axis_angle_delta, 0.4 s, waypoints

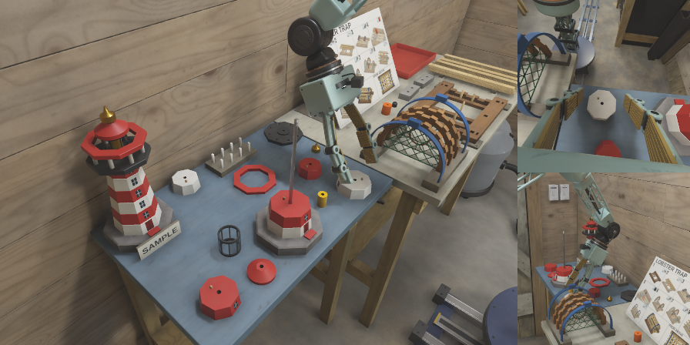R 681 352 78, -55 3 -84, 4 100 0, 103. Camera 375 1061 664, 52 -57 -64, -74 -67 0

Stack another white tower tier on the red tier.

position: 0.0 0.0 -4.6; rotation: -0.83 -0.32 0.46 0.1
